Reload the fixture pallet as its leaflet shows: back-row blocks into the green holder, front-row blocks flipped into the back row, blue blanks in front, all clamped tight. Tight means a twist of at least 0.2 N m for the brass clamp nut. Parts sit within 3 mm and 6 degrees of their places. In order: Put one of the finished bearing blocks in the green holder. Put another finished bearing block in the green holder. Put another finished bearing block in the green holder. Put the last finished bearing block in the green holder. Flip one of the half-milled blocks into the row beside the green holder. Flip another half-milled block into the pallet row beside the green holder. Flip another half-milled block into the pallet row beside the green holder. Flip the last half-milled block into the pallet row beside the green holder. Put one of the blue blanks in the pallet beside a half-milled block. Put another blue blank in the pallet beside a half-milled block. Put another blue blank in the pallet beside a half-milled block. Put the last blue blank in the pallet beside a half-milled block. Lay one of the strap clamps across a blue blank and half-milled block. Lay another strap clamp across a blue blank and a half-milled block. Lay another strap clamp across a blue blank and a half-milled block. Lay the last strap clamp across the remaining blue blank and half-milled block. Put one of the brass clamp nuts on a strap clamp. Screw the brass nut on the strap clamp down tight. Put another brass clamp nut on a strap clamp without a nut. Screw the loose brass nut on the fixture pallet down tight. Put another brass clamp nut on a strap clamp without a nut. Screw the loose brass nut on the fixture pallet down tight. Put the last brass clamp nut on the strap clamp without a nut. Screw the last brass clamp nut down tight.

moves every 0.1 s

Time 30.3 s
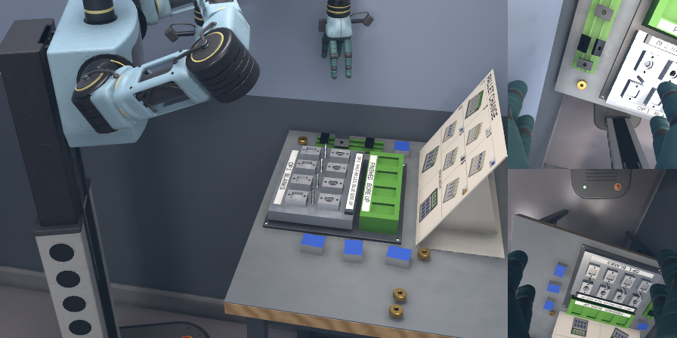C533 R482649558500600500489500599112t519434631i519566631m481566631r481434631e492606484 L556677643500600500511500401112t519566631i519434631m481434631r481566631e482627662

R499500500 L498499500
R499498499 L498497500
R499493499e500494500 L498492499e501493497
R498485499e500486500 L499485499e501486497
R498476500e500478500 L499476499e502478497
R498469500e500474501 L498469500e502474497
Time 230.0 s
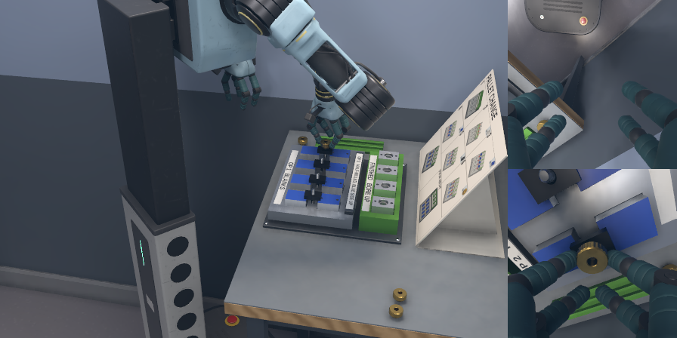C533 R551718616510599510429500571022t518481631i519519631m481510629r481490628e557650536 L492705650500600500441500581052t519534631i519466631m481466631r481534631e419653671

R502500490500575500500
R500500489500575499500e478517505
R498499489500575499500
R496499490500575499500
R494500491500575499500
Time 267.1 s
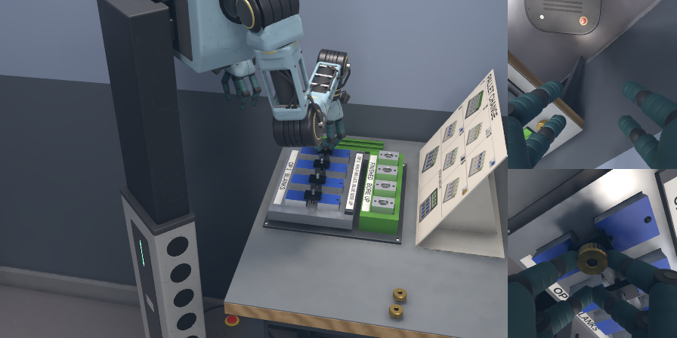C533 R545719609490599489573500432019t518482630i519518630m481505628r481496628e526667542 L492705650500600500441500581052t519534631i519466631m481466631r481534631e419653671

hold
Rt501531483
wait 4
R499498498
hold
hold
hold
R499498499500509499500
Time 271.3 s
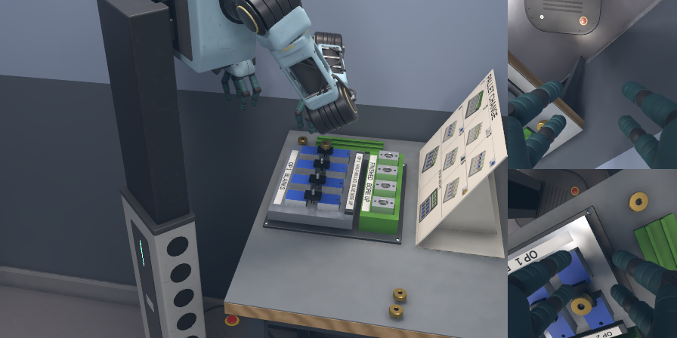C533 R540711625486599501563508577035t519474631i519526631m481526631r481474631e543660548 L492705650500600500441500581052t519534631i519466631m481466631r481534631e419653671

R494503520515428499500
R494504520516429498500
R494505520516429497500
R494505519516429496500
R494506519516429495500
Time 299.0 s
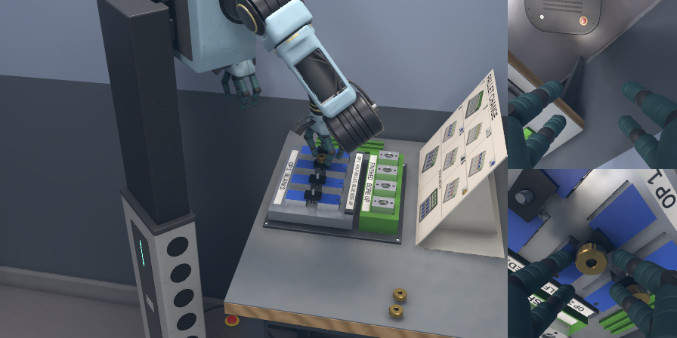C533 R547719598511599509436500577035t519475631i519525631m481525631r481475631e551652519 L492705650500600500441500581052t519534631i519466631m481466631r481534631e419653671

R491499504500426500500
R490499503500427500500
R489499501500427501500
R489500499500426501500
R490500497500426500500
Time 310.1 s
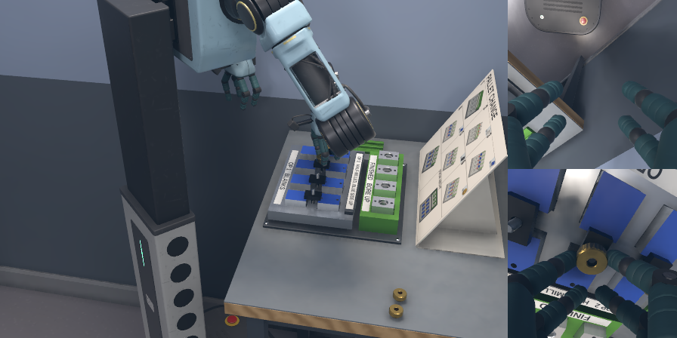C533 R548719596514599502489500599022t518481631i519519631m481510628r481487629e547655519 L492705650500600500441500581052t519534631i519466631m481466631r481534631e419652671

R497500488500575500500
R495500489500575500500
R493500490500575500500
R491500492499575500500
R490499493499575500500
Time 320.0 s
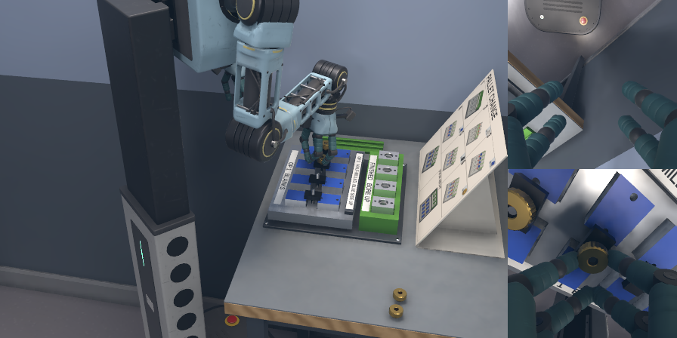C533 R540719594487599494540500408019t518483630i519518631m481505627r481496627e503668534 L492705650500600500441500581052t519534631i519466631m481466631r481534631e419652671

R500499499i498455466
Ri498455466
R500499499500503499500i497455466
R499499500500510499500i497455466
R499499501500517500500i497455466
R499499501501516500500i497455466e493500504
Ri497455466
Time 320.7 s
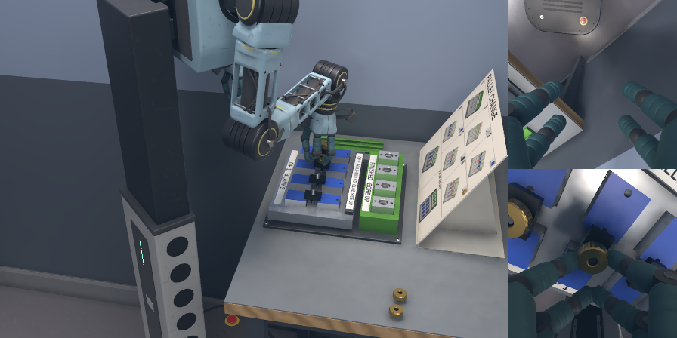C533 R540719594486599496529500404019t517483630i519518631m481505627r481496627e500668536 L492705650500600500441500581052t519534631i519466631m481466631r481534631e419652671

Ri497455466
Ri497455466
Rt501530483i497455467
R503499499500501500500i497455467
R503498499t500516493i498474487m500481488r500519488
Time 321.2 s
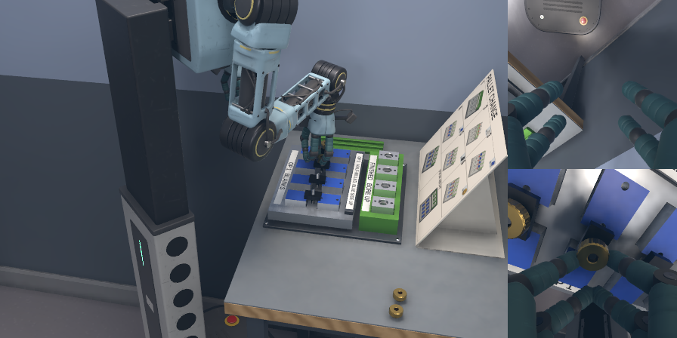C533 R539719594486599497525500403018t518483630i519518631m481505627r481496627e500668536 L492705650500600500441500581052t519534631i519466631m481466631r481534631e419653671

Rt500501500i500500499m500499500r500500499
Rt500498500i500502500m500502500r500498500
R502498499t500497500i500504500m500504500r500496500
Rt500492500i500507500m500514501r500487501
Rt501491500i500508500m500515502r500485502
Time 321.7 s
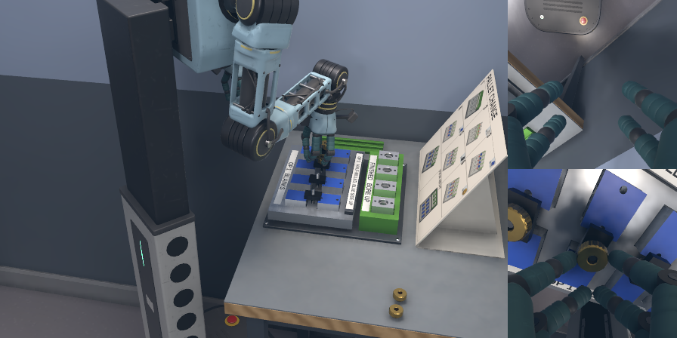C533 R540718594486599497524500403029t518478630i519523631m481511628r481489628e500668536 L492705650500600500441500581052t519534631i519466631m481466631r481534631e419653671

R500499499i500503500m500514502r500486502
Rt500499501m500509502r500491502
R499494499
R499486499r500497501
R502481491500503499500t500501500
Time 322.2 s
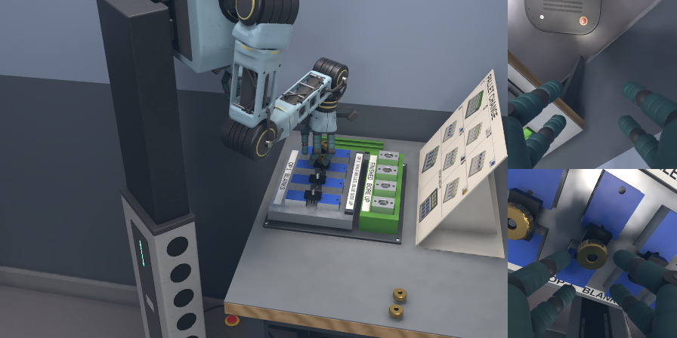C533 R540717594486599497524500403037t518473631i519526631m481525631r481475631e500668536 L492705650500600500441500581052t519534631i519466631m481466631r481534631e419653671

R506481477500508499500m500501500
R511485459500514499500
R515490442499520499500
R519494430499524499500e481491470
R521498422499527498500e480490470
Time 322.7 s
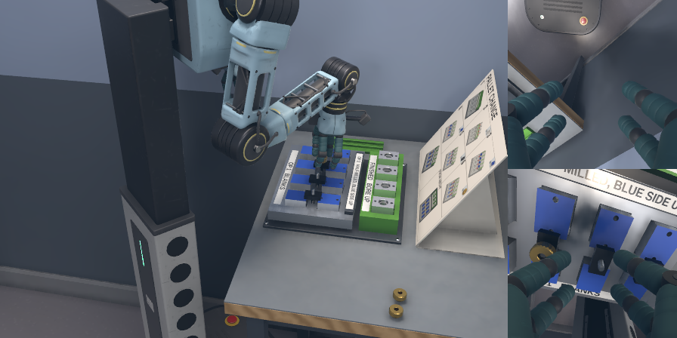C533 R544711581487599499507500400037t518474631i519526631m481526631r481475631e495666528 L492705650500600500441500581052t519534631i519466631m481466631r481534631e419653671

R522501419499528498500e481489474
R522503418499528499500e484491480
R523504418499528499500e489493485
R523506418499528499500e495495488
R523508417499529499500e501497490
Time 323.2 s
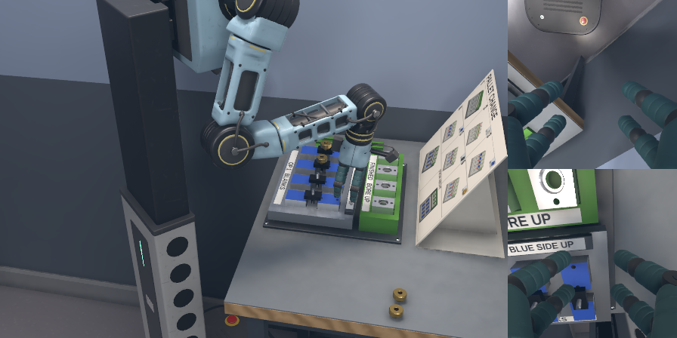C533 R555712549489599504469501405037t518474631i519526631m481526631r481475631e490663520 L492705649500600500441500581052t519534631i519466631m481466631r481534631e419653671

R522510418500529500500e507499491
R522511418500529500500e514501490
R522514419500528500500e520502489
R522518420500528500500e525503487
R522522423500527500500e530502486
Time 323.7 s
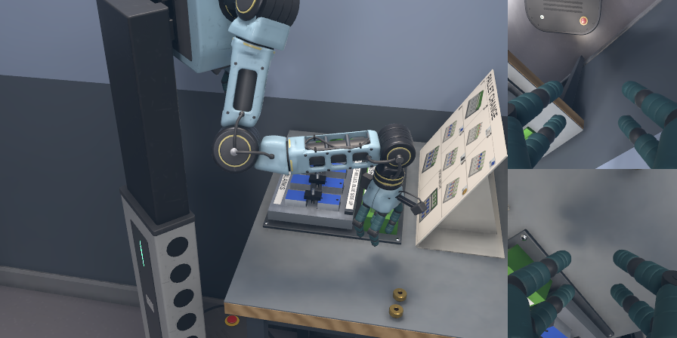C533 R567717514491599510431501428037t518474631i519526631m481526631r481475631e496663516 L492705649500600500441500581052t519534631i519466631m481466631r481534631e419652671

R519526433500524500500e530501487
R514528450500518500500
R508525468499512500500
R503516484
R501507494
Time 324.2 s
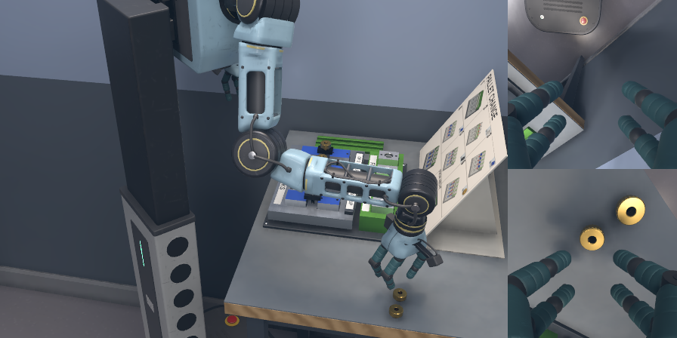C533 R573727494492599512416500446037t518474631i519526631m481526631r481475631e506663512 L492705649500600500441500581052t519534631i519466631m481466631r481534631e419652671

hold
hold
hold
hold
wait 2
R500501501
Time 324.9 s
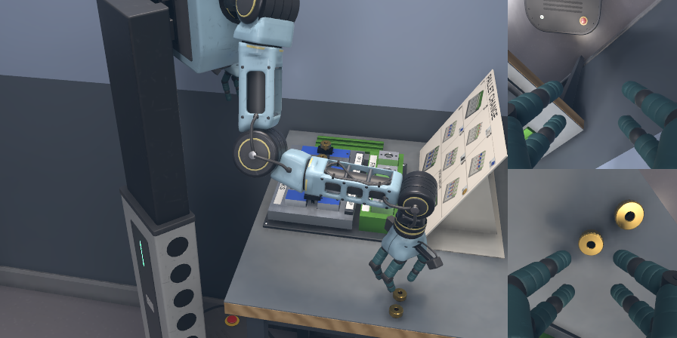C533 R574728494493599511415500447037t518474631i519526631m481526631r481475631e506663512 L492705649500600500441500581052t519534631i519466631m481466631r481534631e419652671

hold
hold
hold
R499506501
R499514501501500500500
R499520501
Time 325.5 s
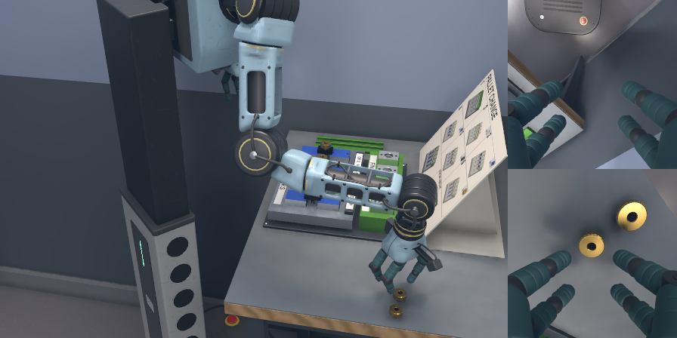C533 R574730494493599512415500447037t518474631i519526631m481526631r481475631e506663513 L492705649500600500441500581052t519534631i519466631m481466631r481534631e419652671

R499521501
R499516501
hold
hold
hold
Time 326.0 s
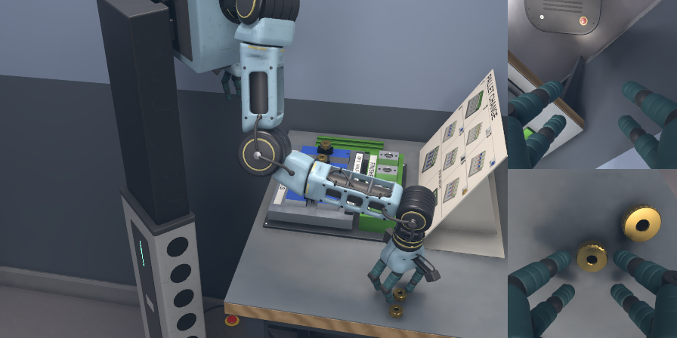C533 R574736494493599512415501447037t518474631i519526631m481526631r481475631e508664514 L492705649500600500441500581052t519534631i519466631m481466631r481534631e419652671

hold
R500500500t500506500i500495500m500495500r500505500
Rt500510500i500490500
Rt500505500i500496500m500495500r500505500
R499500500t500505500i500495500m500495500r500505500
Rt501500500i500501500m500495500r500505500
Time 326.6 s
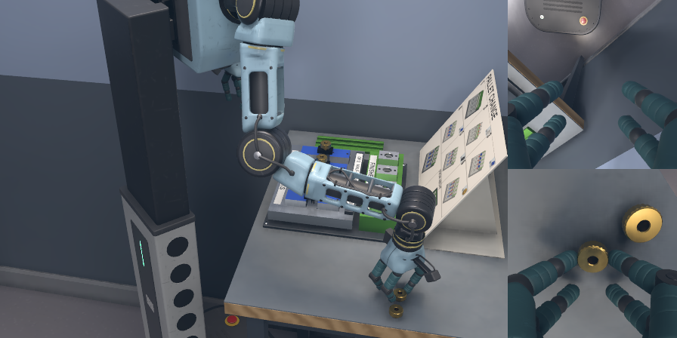C533 R574736494493599512415501447024t518481631i519521631m481520631r481480631e508664514 L492705649500600500441500581052t519534631i519466631m481466631r481534631e419652671

Rt500502500i500498500m500499500r500501500
Rt500505498i500493498m500495498r500505498
R499499500t500509497i500487496m500491497r500509497
R499493500t500509496i500486495m500490496r500510496
R499486502500498500500t500510497i500485495m500491497r500509497
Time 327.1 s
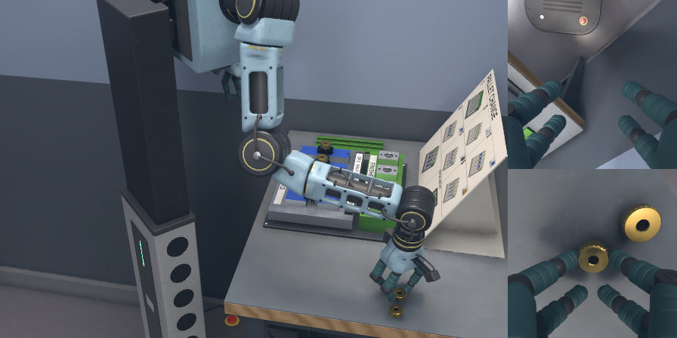C533 R573736494493599512415501447022t519482631i519520631m481511628r481489628e508664514 L492705649500600500441500581052t519534631i519466631m481466631r481534631e419653671

R495474512499490499500m500495498r500505498
R490465524499479497500
R484463540499466496500e466494497
R480465552498456495500e462490494
R477471560498450496500
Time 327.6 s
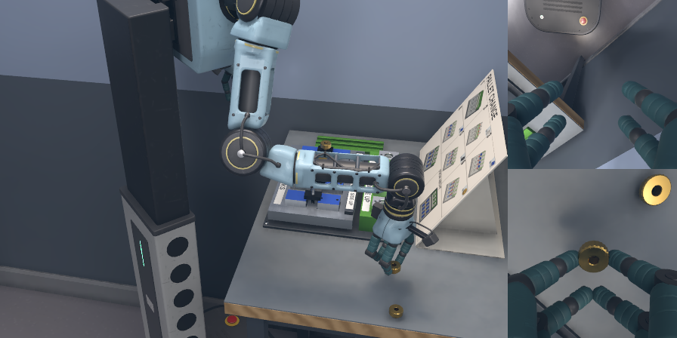C533 R569723505494600507437502423021t519483631i519520631m481507627r481493627e497662512 L492705649500600500441500581052t519534631i519466631m481466631r481534631e419653671

R476476563499447496500
R475480564499446498500
R475483563499446498500
R475486563498446499500e494487480
R475488563498446500500e504490478
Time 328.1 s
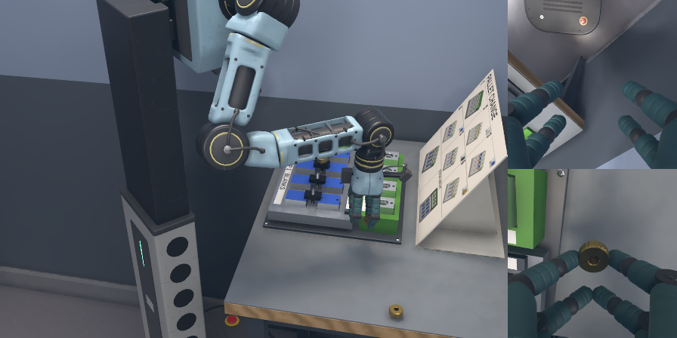C533 R559715529496600499506499400021t519483631i519520631m481507627r481493627e488657507 L492705649500600500441500581052t519534631i519466631m481466631r481534631e419653671

R475491563498445501500
R475492563498445502500
R475494563498445503500
R475495562498446504500
R475498561497447504500
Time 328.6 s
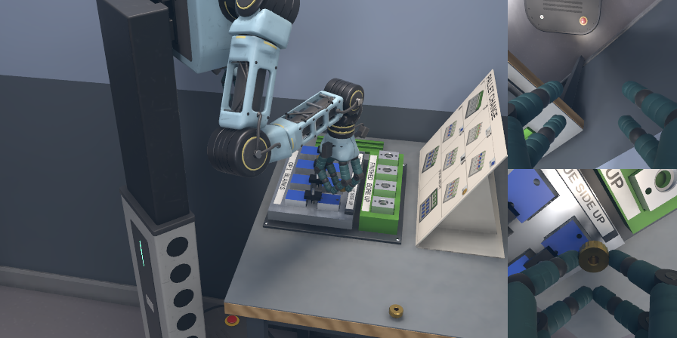C533 R548712554497600492574496433021t519483631i519520631m481507627r481493627e498657502 L492705649500600500441500581052t519534631i519466631m481466631r481534631e419653671

R477501558497449505500
R481505549497457504500
R485508537498467504500
R491507522499479502500
R495504511
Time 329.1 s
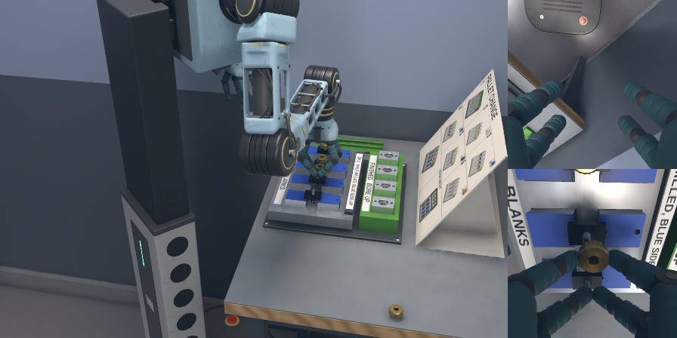C533 R540714573499599485598498483021t519483631i519520631m481507627r481493627e510663510 L492705650500600500441500581052t519534631i519466631m481466631r481534631e419653671

hold
hold
R499500500501500501500
hold
hold
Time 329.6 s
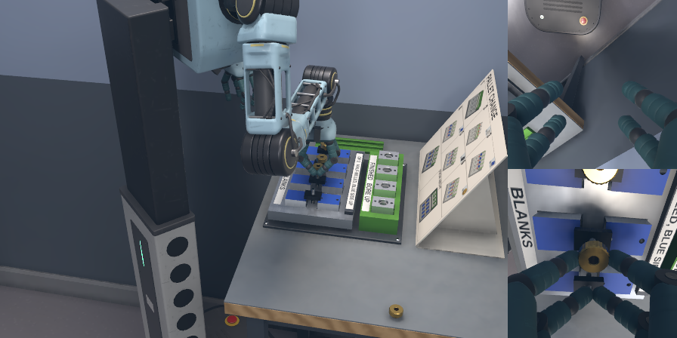C533 R539714574499599486599500486021t519483631i519520631m481507627r481493627e511663511 L492705649500600500441500581052t519534631i519466631m481466631r481534631e419653671

hold
R499501500499500499500
R499502500498500499500
R499505500
R499507500
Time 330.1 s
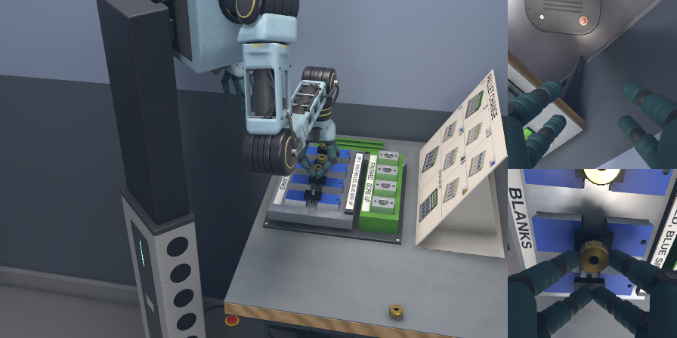C533 R539715574499599484599499486021t519483631i519520631m481507627r481493627e511663512 L492705650500600500441500581052t519534631i519466631m481466631r481534631e419653671

R499508500
R499506500
hold
R500501500
hold
hold
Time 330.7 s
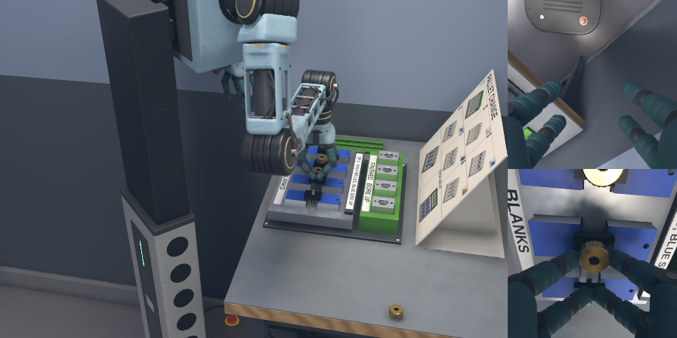C533 R539717574499599484599499486021t519483631i519520631m481507627r481493627e511663512 L492705649500600500441500581052t519534631i519466631m481466631r481534631e419653671

R499501499500508501500t500508498i501485495m500499500r500501500
R498501499500518501500t500507498i501486496m500501501r500499501
R496501501500534501500t500506498i501487496m500502501r500498501e481503512
R494501502500547501500i501488496e473504518
R493501504500556500500i501489496e466503523
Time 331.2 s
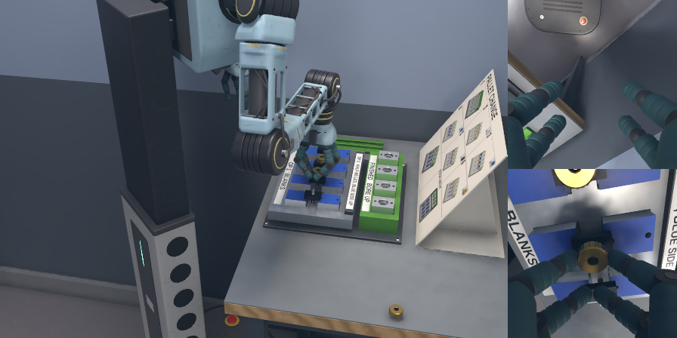C533 R538717574493599486590500456022t518482631i519519631m481509628r481492628e505664515 L492705650500600500441500581052t519534631i519466631m481466631r481534631e419653671

R493501505500560500500i501489496m500502500r500498500
R494501506500561500500i501490497
R495501507500561500500i501490497
R497501507499561500500i501490497m500501501r500499501
R498501507499558500500t500506499i501490497e468493532
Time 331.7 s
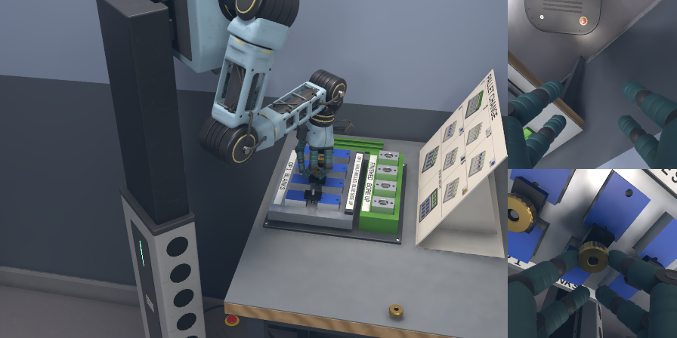C533 R536718577485599497526501403022t518482631i519520631m481511628r481490628e489664526 L492705650500600500441500581052t519534631i519466631m481466631r481534631e419653671

R499500504499542500500i501490497e478494523
Ri501490497
R499501500t500506498i501490497
Ri501490497
Ri501491497
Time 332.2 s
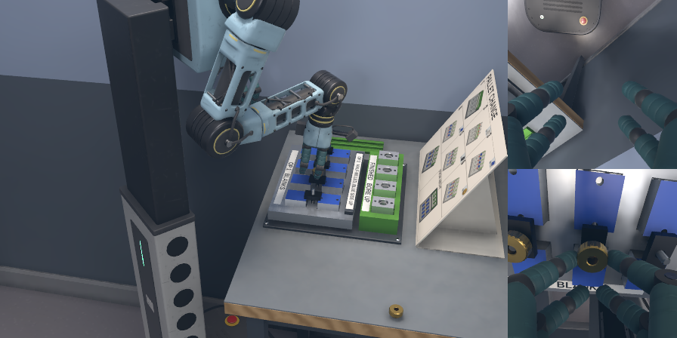C533 R535718579484599502489500401022t518481631i519519631m481511629r481489629e483662532 L492705650500600500441500581052t519534631i519466631m481466631r481534631e419653671

Ri501491497
R499501498500495500500t500503499i501495499
R500501497500487500500t500501500i500501500
R500501495500472500500t500498500i500502500m500502500r500498500
R501500493500455500500t500496500i500504500m500505500r500495500
